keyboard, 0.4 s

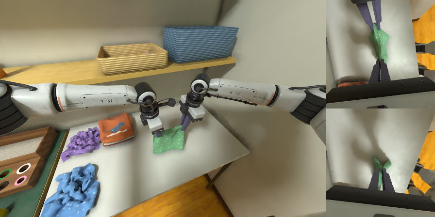R 104 443 375, -13 99 5, 33 9 -94, 12. L -22 441 329, 14 98 14, 34 9 -94, 4. Base. Head -12 40. Camera 1378, 0 64 77, 100 0 0

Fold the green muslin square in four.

R> a29 r27 w19 i8 j3 x9 L> a29 r26 w18 i8 j2 x3
